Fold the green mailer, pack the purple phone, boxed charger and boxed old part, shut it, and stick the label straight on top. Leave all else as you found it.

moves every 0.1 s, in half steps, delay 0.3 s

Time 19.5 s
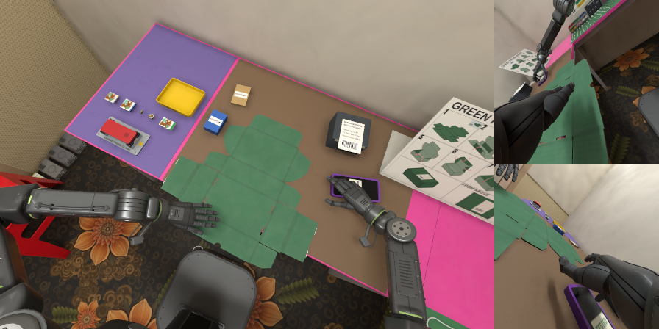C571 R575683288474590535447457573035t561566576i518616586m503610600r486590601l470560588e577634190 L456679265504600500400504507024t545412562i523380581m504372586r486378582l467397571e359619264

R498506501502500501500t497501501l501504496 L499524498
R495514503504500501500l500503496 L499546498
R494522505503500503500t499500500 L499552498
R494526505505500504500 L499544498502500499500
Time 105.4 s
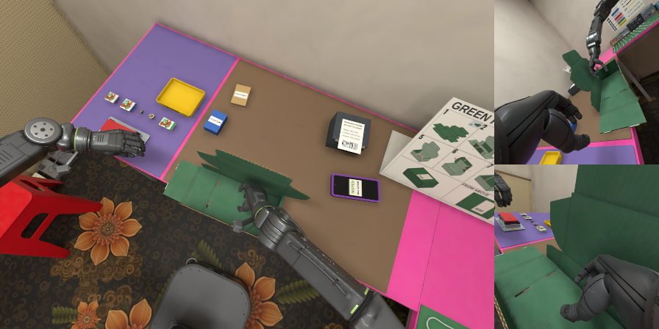C571 R495668282456590501503501600027t513510605i512564605m505537562r492534555l482533550e560602203 L419655311541591503409541493026t512480605i518441606m503441605r489441603l477439592e348605246

R489552503t500502500i500501500 L539514503501506498500e525526520
R489542501 L534510504501504498500e525524520
R494534498 L529508502501504498500
R497526497t500501500 L521506500
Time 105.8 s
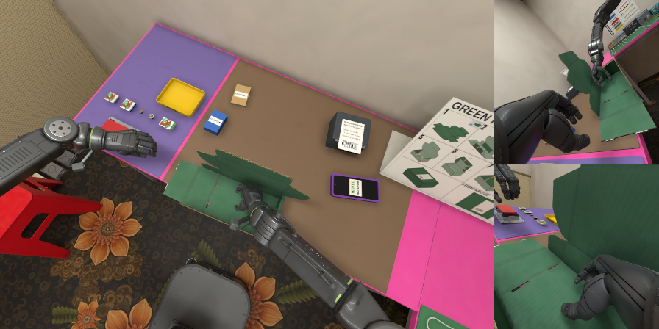C571 R492678283456590501503500600023t513514605i513562605m505537563r491534555l482533550e557609206 L427658312543590501410543497026t512480605i518441606m503441605r489441603l477439592e353608250

R501520498 L515504498
L509500498502502501500
R499516498
Rt498501500
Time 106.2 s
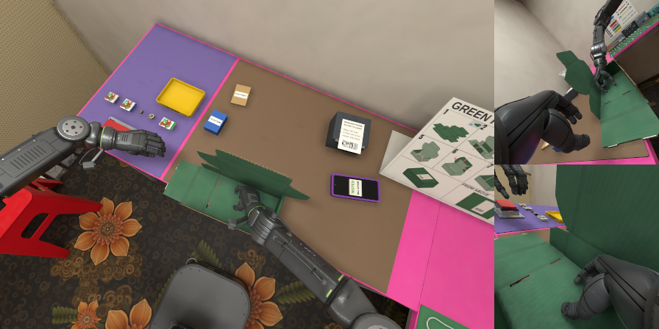C571 R491684284456590502504500600023t513514605i513563605m505537563r491534555l482533550e555614207 L432660313544590500410544499026t512480605i518441606m503441605r489441603l477439592e356612253

R499516498 L502500501
Ri499500500
Rt497502500
hold
Rt498503500i499498500m500500499 L499500502
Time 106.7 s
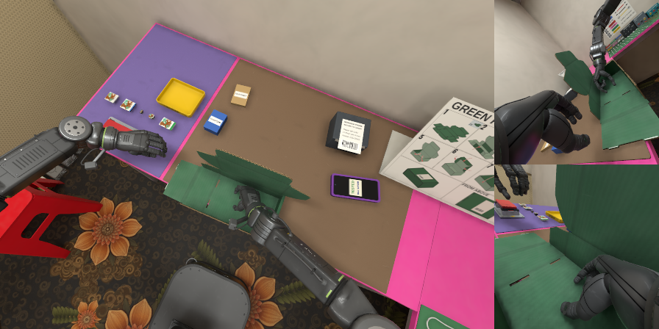C571 R491684284456590501503500600023t514514604i513563605m505537563r491534555l482533550e555614208 L432660313543590500410543501026t512480605i518441606m503441605r489441603l477439592e357612254

Rt499508499i500493499m500500498r500500499l500500499
Rt500512498i501489498m500500497r500500497l500500498
Rm500500497
Rm500500497l501500498
Rt497499501i499509502m500500502r500500502l500500502
Rt496498501r500500502l500500502
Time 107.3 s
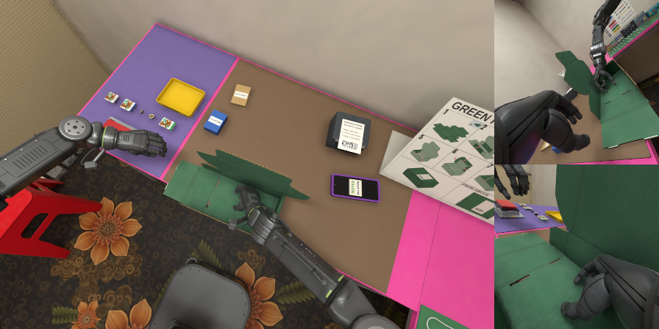C571 R491684284456590501503500600021t514515604i513560605m505537561r491534554l482533549e555614208 L432660313543590500410543500026t512480605i518441606m503441605r489441603l477439592e357612254

Le501516498
Rt495499500i498510501r500500501 L502500501e501528496
Rt495499501i498510501m500500501 Le500538492
Ri498511501 Le502542492
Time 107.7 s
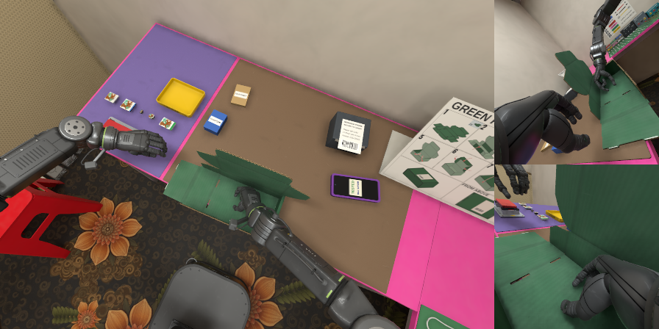C571 R492684283456590501503501600018t515516604i514556604m505536561r491533554l482533550e555614208 L432660313543590500410543501026t512480605i518441606m503441605r489441603l477439592e357612254

Ri498511501 L500500500e503544490
Rt495499500 Le505548489
Le509550490
Le513552489
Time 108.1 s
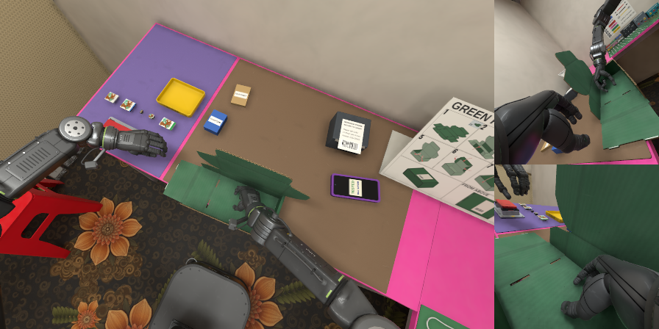C571 R491684284456590501503500600021t514515605i513561605m505536562r491533555l482533550e555614208 L432660313543590500410543501026t512480605i518441606m503441605r489441603l477439592e357618253

Rt495499500 Le517554490
Le522556490
Rt494499500i499508501 Le528560489
Le532556490
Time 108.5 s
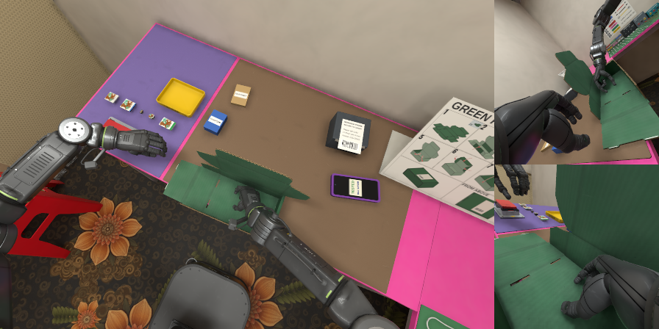C571 R491684284456590501504500600022t514515605i513563605m505536562r491533555l482533550e555614208 L432660313543590500410543501026t512480605i518441606m503441605r489441603l477439592e359627251

Ri499508500 L500502500
hold
hold
Rt493500499
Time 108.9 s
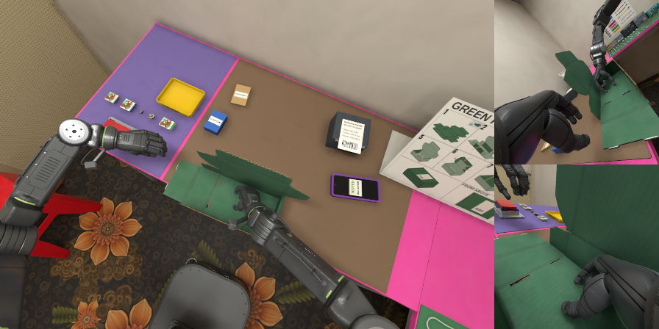C571 R491684284456590502504500600022t514515605i513563605m505536562r491533555l482533550e555614208 L432660313544590500410544501026t512480605i518441606m503441605r489441603l477439592e363637249

hold
Ri499504500
Lt503499500i500497500m500499500
Ri500503501 Lt522489498i501482500m500490502r500496500
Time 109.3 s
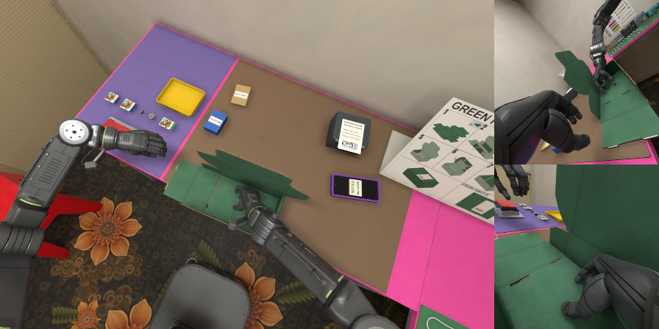C571 R491684284456590501504500600024t513515604i512566605m505536562r491533555l482533550e555614208 L432660313544590500410544501026t512480605i518441606m503441605r489441603l477439592e364639249

Rt493501500 Lt539472489i503462493m500466502r499482501l497493500
Ri500502501 Lt541457475i504448480m500451495r498463497l494480496
Rt492501500 Lt521449464i503460479m500444480r497447483l491468488
Ri499502501 Lt496455466i502476483m500466483r497457479l493468483
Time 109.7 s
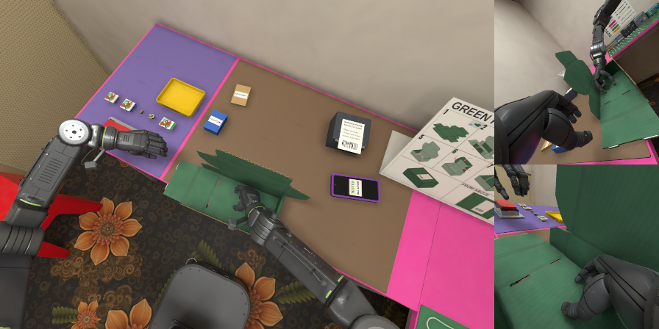C571 R491684284456590502504500600024t513515604i512566605m505536562r491533555l482533550e555615208 L432660313544590500410544501028t518478605i518436606m503439606r489440603l477439592e364639249

Ri500501501 Lt492475479m500484488l496480486
Rt492502499 Lt496491491i501498498m500494494r500495496l499494495
Ri500501500 Lt496501503i501506506m500514509r501507506
Lt493508511i502515513m501561514r502542518l501514509
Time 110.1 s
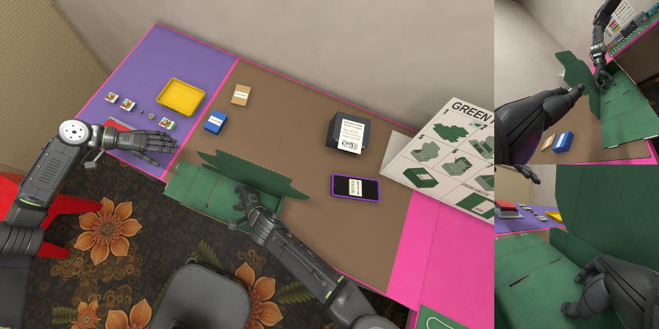C571 R491684284456590502504500600024t513515605i512565606m505536562r491533555l482533550e555615207 L432660313544590500410544501027t555419566i522383585m503377592r486384587l468404579e364639249

Lt485513515i502519514m501588485r505578498l508550507
Ri500500499 Lt480516512i501519512m501571454r505576464l513565481
Lt484511506i500513507m500533454r503545451l511550461
Rt491503500i500499500 Lt490505502r501512466l507519463
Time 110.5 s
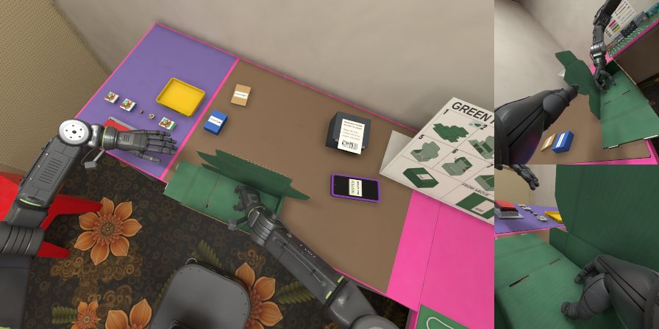C571 R491684284456590502504499600024t513514604i512565606m505536562r491533555l482533550e555615207 L432660313544590500410544501005t547420570i524391593m504414606r487406599l468409582e364639249

Lt496502500i500503501l503502484
Ri500498500 Lt498502502m500499495r500500495l501499495
Rt491503499 L512502503t500502502r500499496
Ri500497500 L536510512t500502501l500499498e524498517
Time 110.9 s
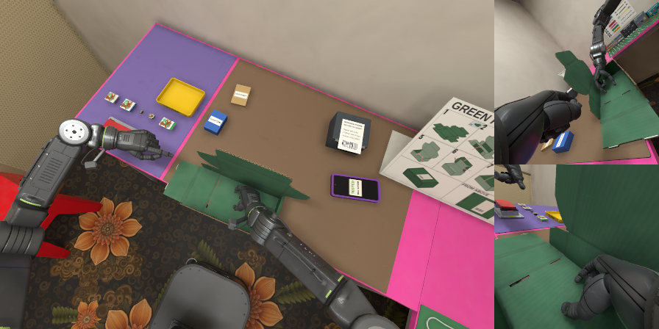C571 R491684284456590502504500600024t513515605i512565605m505536562r491533555l482533550e555614208 L432660313544590500410544501000t528432579i524407602m504467558r491469554l481469549e364639249

L564520525t500501499e547500530
L589528532499500502500
Ri500498500 L596534534
L588544526
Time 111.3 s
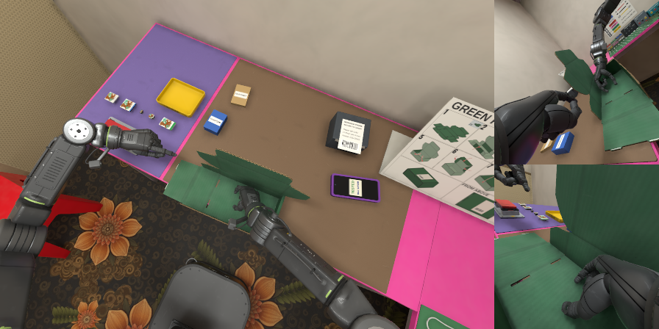C571 R491684284456590501504501600022t513515605i512564605m505536562r491533555l482533550e555614208 L436661314544590500410544501000t528434580i524408602m504466554r491468550l481468546e366639250

Ri500498500 L565556513501498502500
L538566498
Rt491504499 L513566483501498502500
L495552465501500504500
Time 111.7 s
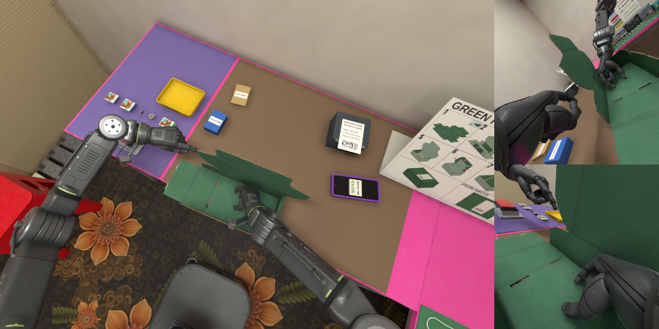C571 R491684284456590501504500600023t513515605i512563605m505536562r491533555l482533550e555614208 L452668320543590499410543501000t527434579i524408602m504466554r491468550l481468546e380640256

L486532448500498508500
L487512436501494511500
L496498428500488515500
L509492426497480516500
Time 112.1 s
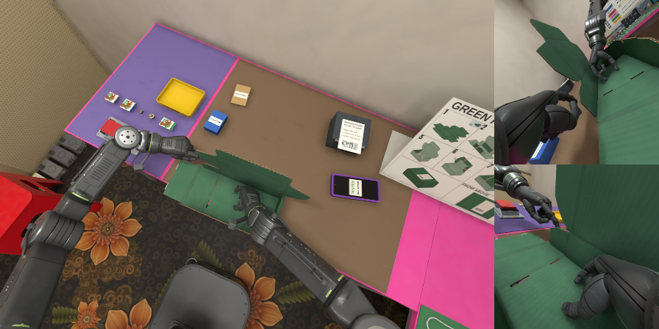C571 R491684284456590501504500600023t513515605i512563605m505536562r491533555l482533550e555614208 L454679316541591500409541500000t527434579i524408602m504466554r491468550l481468546e383645254

L519492428497472516500
L526494439497464512500e453482482
L530494446497460510500e468486487
L530496453496458507500i502499500
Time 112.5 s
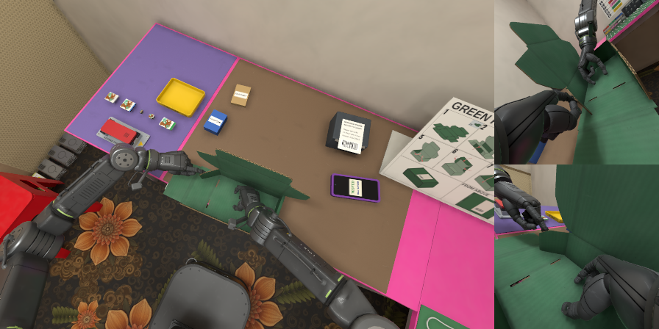C571 R491684284456590501504500600023t513515605i512563605m505536562r491533555l482533550e555614208 L453679305533594503406533493000t527434579i523408602m504466554r491468550l481468546e370646248

L533494458496458505500
Rt491504499 L535496464497458503500
L538496469499456504500
L541498472499456504500i501498499
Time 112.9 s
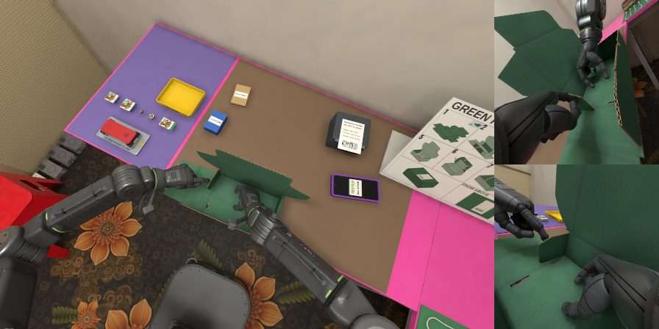C571 R491684284456590501504500600022t513515605i512563605m505536562r491533555l482533550e555614208 L458678294524597509409525467000t527434579i524408602m504466554r491468550l481468546e364644244

Ri501497500 L543498479499456502500
L546500486500458500500
Rt491505498 L547500495500464500500
Ri500498500 L547500503500472500500
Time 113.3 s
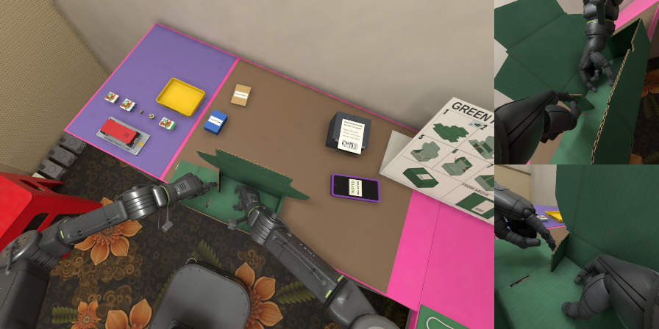C571 R491684284456590501504500600022t513515605i512564605m505536562r491533555l482533550e555614208 L465678288518597513421523443000t527434579i525408602m504466554r491468550l481468546e368650242

L532500505499482502500i500498499
L501500498
Rt491505499i499499500 L467500491500502500500
L440496493500506500500
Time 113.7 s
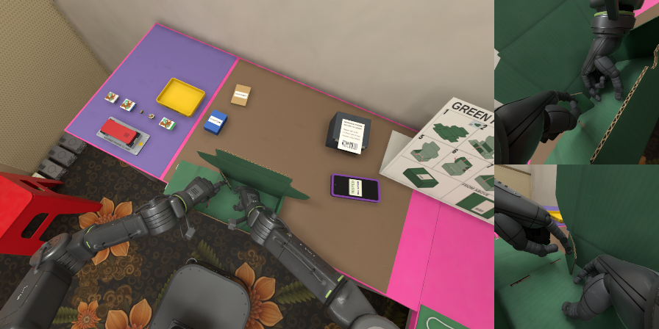C571 R491684284456590501504500600022t513515604i513562605m505536562r491533555l482533550e555614208 L473677288515597517435523428000t527434579i525408602m504466554r491468550l481468546e380659240

Ri499500500 L431480501500512500500
L437450517500520500500
L440430514498528501500i500501500
L435426494496534505500
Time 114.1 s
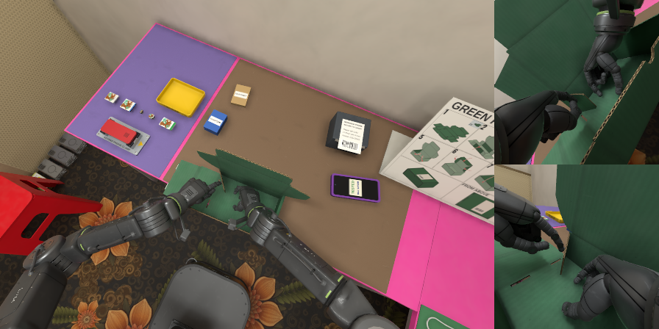C571 R491684284456590502504500600022t512515604i513562605m505536562r491533555l482533550e555614208 L466677286515597517435523428000t527434579i525407601m504466554r491468550l481468546e377658239

L427440464493536508500
Ri499500500 L420466437492534512500
Rt492505500 L418488422490530512500
Ri499501500 L419502418490526514500
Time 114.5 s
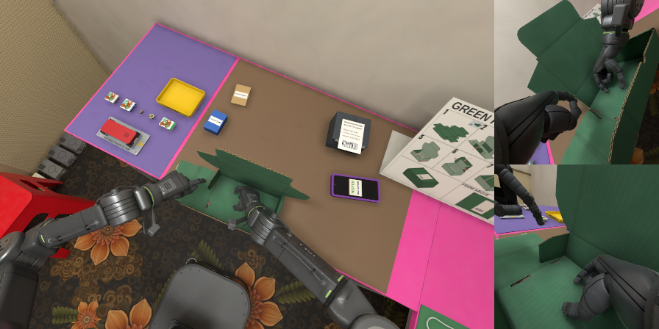C571 R491684284456590501504500600022t512515604i513562605m505536562r491533555l482533550e555614208 L455665287516598513423521440000t527434579i525408601m504466554r491468550l481468546e363647241

L433518429492522512500
L455542454493516508500
L479560477494510505500
Rt492503499 L497568497
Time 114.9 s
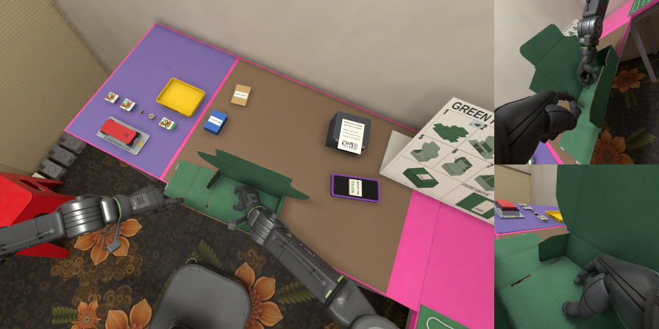C571 R491684284456590501504501600021t512516605i512563605m505536562r491533555l482533550e555614208 L440663273511599507412513454000t527434579i525408601m504466554r491468550l481468546e346630236

L505558504
Ri500501500 L507534504499502502500
Rt492503499i500501500 L504514501
hold
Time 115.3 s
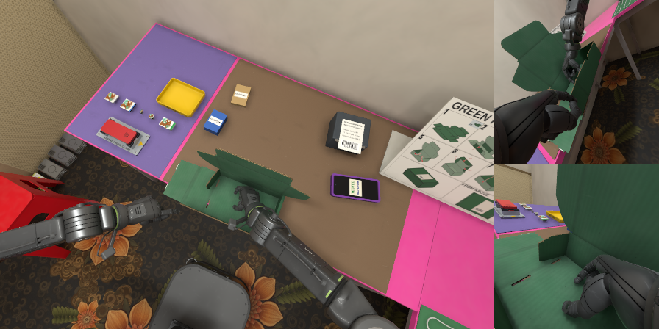C571 R491684283456590501503501600021t512516605i512563605m505536562r491533555l482533550e554614208 L436673269508600504409509459000t527434579i525408601m504466554r491468550l481468546e341625232

hold
Rt493502499i500501500 L508498523500502500500
L517498542500508500500
L528498556500512500500
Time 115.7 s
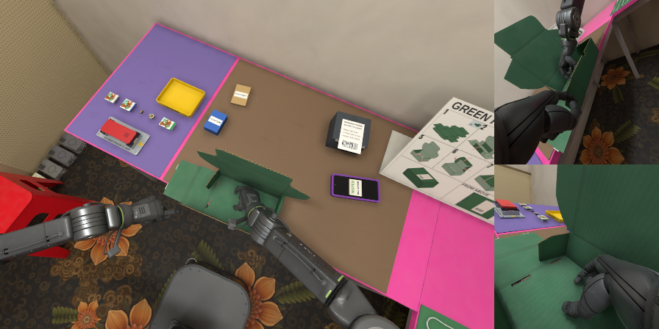C571 R491684283456590501504501600021t512516605i512563605m505536562r491533555l482533550e555614208 L436676269508600503409508460000t527434579i525408601m504466554r491468550l481468546e343628232

L538498557500518500500
L545498553500524500500i499501501
L554498545500528500500
Rt493502500i500502501 L561498534500532500500i499499500
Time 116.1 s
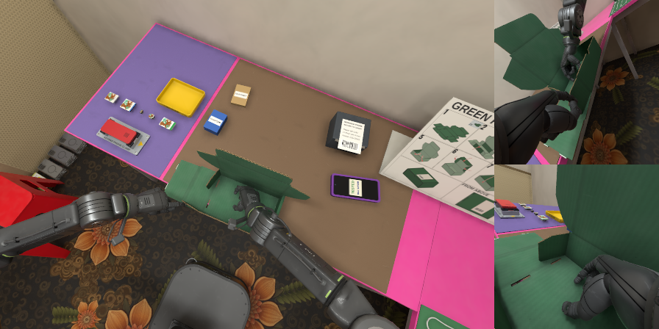C571 R491684284456590501504501600021t513516604i513563605m505536562r491533555l482533550e555614208 L439676275508600503407508464000t527434579i525408602m504466554r491468550l481468546e346632235

L566498523502536501500i500497499
L566496509501538504500
L562496495500538508500i501496499
Rt494502499 L554494480501534511500
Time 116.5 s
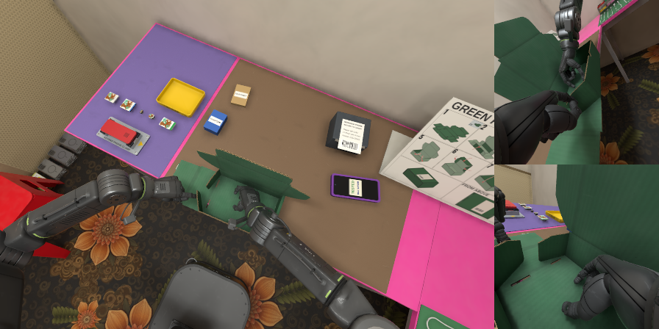C571 R491684284456590501504501600021t513516604i513562605m505536562r491533555l482533550e555614208 L449676284508600501402508483000t527434579i523410603m504466554r491468550l481468546e358640242

Ri500503500 L546494472501530511500i501497499e545494532
L532496468502524509500i501497498e526484526
Ri499504500 L520498473501518504500i501496498
L504498495499508502500i501498499
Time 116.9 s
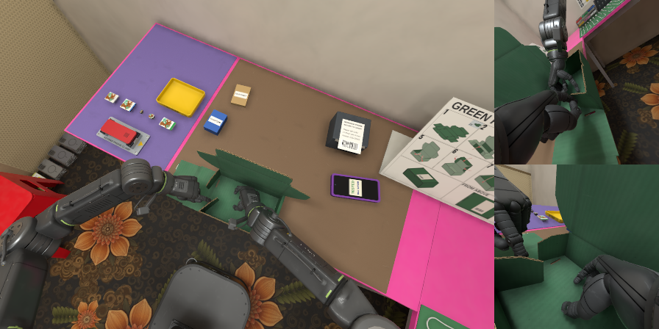C571 R491684284456590501504500600021t513515605i513562606m505536562r491533555l482533550e555614208 L459675283504600500400504504000t527434579i524408602m504466554r491468550l481468546e371643250

Rt493502500 L489498522500498500500
Ri499504501 L471496544500494500500
L455488547501492498500i500501500
L448458535499488496500
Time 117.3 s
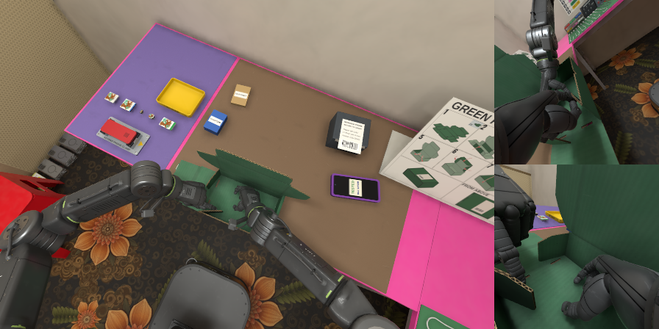C571 R491684284456590501504500600022t513515604i513562605m505536562r491533555l482533550e555614208 L463674280500600500401500516000t527434579i524405601m504466554r491468550l481468546e375641253

L450432521500484492500i500502501
Ri498505500 L458428507502476486500
L467444499503470482500
Ri498506500 L472468496506464481500
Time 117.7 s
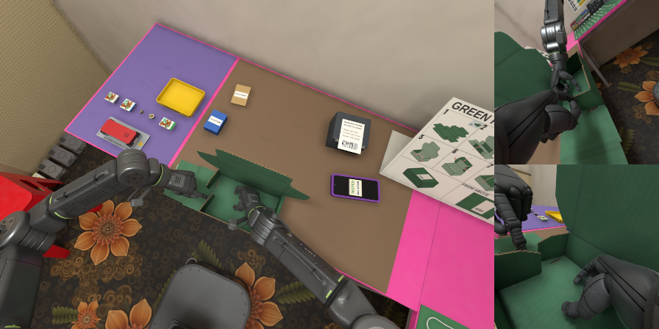C571 R491684284456590502504500600021t513515605i513562606m505536562r491533555l482533550e555614208 L455670287502600500400502510000t527434579i524406601m504466554r491468550l481468546e371638253

L476488495506464479500
L476500495508464479500
Rt494501500i499505500 L478504496509464478500
L479504494509462478500
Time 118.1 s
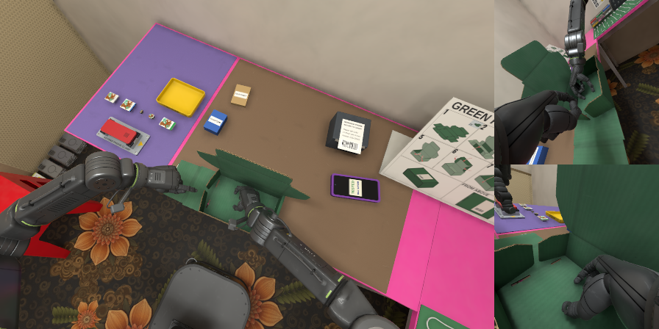C571 R491684284456590501504500600021t513516604i512563605m505536562r491533555l482533550e555614208 L449661287511599504401511493000t527434579i524408602m504466554r491468550l481468546e360634248

L479504494509462478500e455486454
Ri499505500 L479504494508464479500
L481504493508464479500
Rt494500500 L481504493508466479500
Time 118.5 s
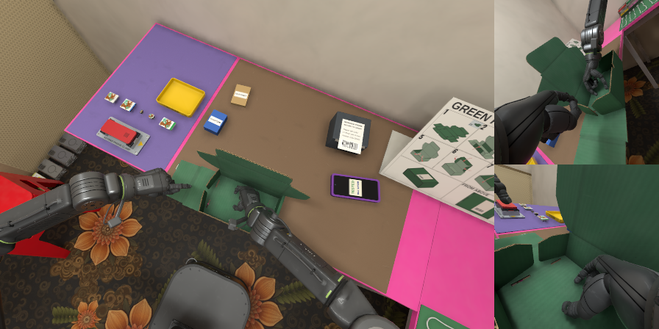C571 R491684284456590501503500600022t513516605i512564605m505536562r491533555l482533550e555614208 L445661287524596514409527468000t527434579i524408602m504466554r491468550l481468546e349630240

L483504493508466479500
Ri500503501 L483504493507470481500
L487502496505474483500
Ri500502501 L490502497503480488500
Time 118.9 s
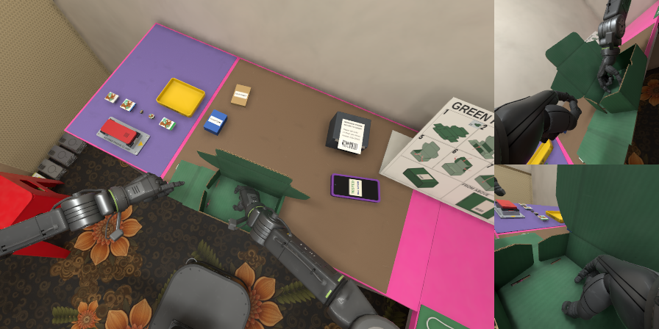C571 R491684284456590501503501600022t513516605i512565605m505536562r491533555l482533550e555614208 L441661286532591525423540451000t527434579i524408602m504466554r491468550l481468546e343629232

L494502498502486492500
Rt494500499 L496502499
hold
Ri499502500
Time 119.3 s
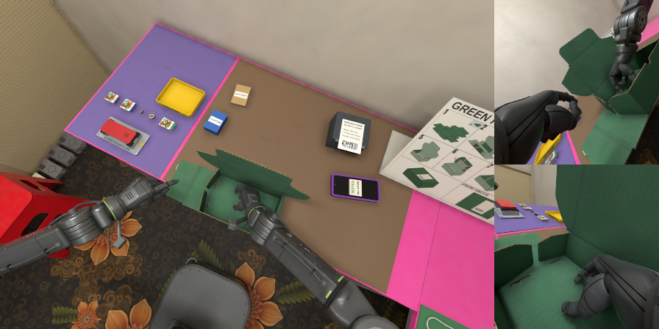C571 R491684284456590502504500600022t513516605i513564606m505536562r491533555l482533550e555614208 L439661285536587533436549441000t527434579i524408602m504466554r491468550l481468546e341635224

hold
hold
hold
Ri500502500
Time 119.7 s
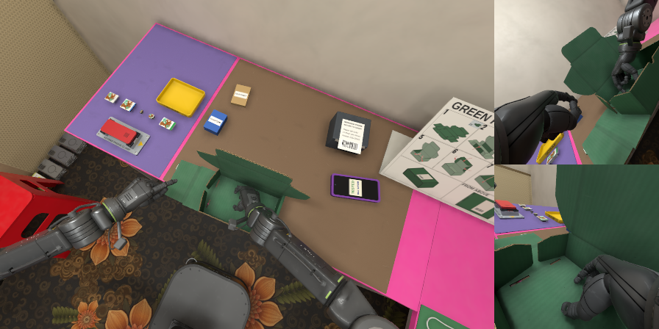C571 R491684284456590502504499600023t513515604i512564605m505536562r491533555l482533550e555615208 L439661285536587534437550440000t527434579i524408602m504466554r491468550l481468546e342637222

Lt500506507i499500500m500501503
Lt498524520i497501501m500500519r500504509l501502504
Rt494502500 Lt492548527i495502502m500478545r499492538l501503522
Lt487566518i495503502m499450547r498461552l498483542
Lt488550507i496503501r498445542l494450538
Ri499501500 Lt492534497m499468508r499449516l494443518
Lm500483499l498463500
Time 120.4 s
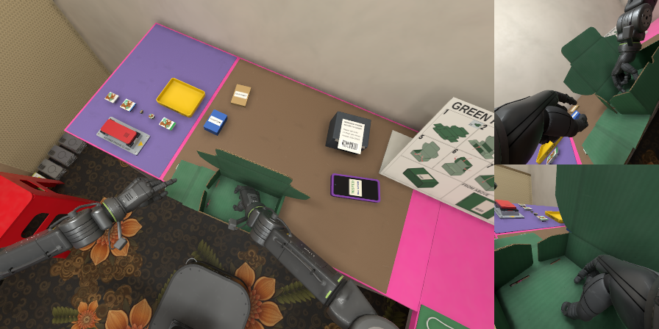C571 R491684284456590502504500600023t513515604i513564605m505536562r491533555l482533550e555615208 L439661285536587534437550440018t524465603i521408603m504460587r492470574l483473559e342637222

Lr500488498l500486495
Lt499503499l500495498
L500502500502500499500m500498500
Ri499500500 L498512501508500494500l500498499
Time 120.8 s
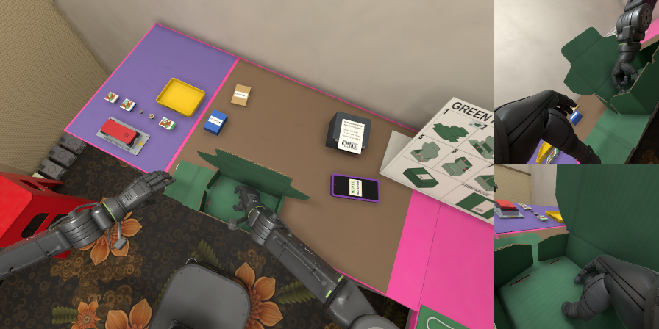C571 R491684284456590502504500600023t513515604i513564605m505536562r491533555l482533550e555614208 L439661285536587534437550440081t514509604i518411604m503414605r490414603l477418588e342637222

L495528503515500485500l500498499
L493550504521502477500
Rt494502501 L490570505524502474500
Ri500499501 L494584505521502479500
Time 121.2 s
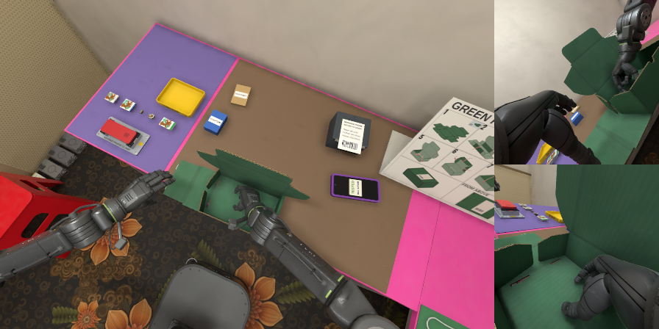C571 R491684284456590501504500600023t513515604i512564605m505536562r491533555l482533550e555614208 L438662285538585537439553442081t513510603i518411604m503410605r490410602l477414587e342638221

L502584509515500485500
Rt494501500 L511560520509500492500
L518528532
Rt494501499 L518486532
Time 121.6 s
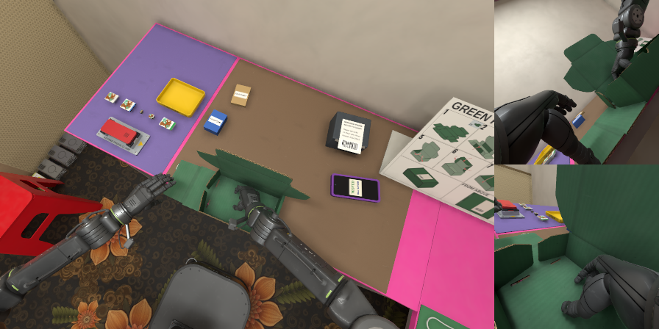C571 R491684284456590501504500600022t513516605i512564605m505536562r491533555l482533550e555614208 L437673286550574546446568450081t513511603i518411604m503410605r490410602l476412586e345650209

Rt494501499 L517454526498500501500
L521432512494504507500
Ri500499499 L531422507490508512500
Rt494501499 L541420502487514515500t498493502
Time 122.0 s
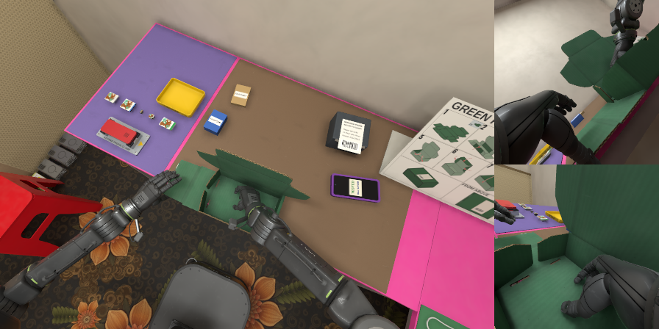C571 R491684284456590501504500600022t513515605i512563606m505536562r491533555l482533550e555614208 L440678292552570549449572453081t513512603i518411604m503410605r490410602l476412586e351656210

L546424499487516515500t498491503
L554432493487518517500t498488504
L562440487487518517500t497488504
Rt494499500 L568446482487520517500t497487504
